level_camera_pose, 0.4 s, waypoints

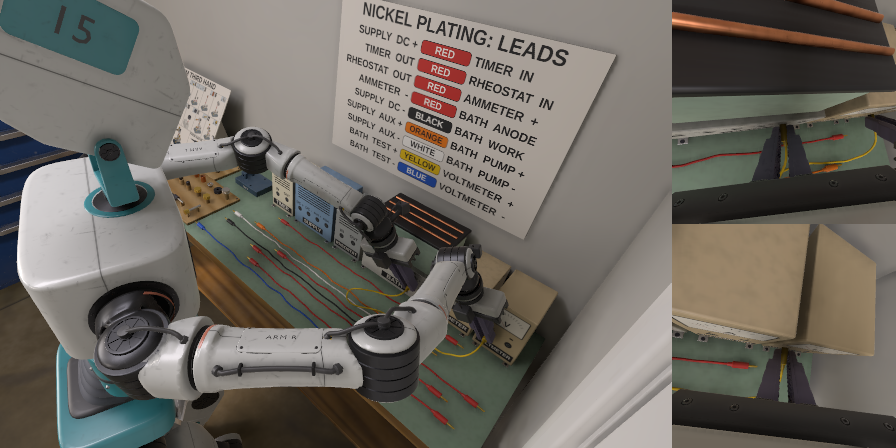R 389 713 520, 51 86 3, 68 -38 -63, 11. L 237 715 662, 51 86 4, 68 -37 -63, 11. Base. Camera 778, 5 63 78, 100 -7 0
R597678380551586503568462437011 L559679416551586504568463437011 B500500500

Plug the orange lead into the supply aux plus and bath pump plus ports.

R596677380551586503568463437026 L558678415551586504568463437026
